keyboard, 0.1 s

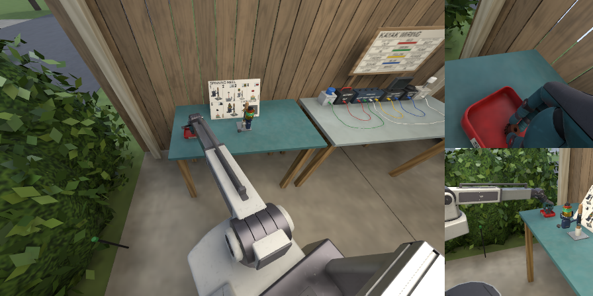R -228 798 828, 0 100 0, -41 0 91, 9, tips 15 35 122, 24 60 122, 7 59 123, -8 29 64, -17 32 57. Base. Camera 826, 0 77 64, 100 0 0

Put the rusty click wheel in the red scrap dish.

> f1 s1 x9
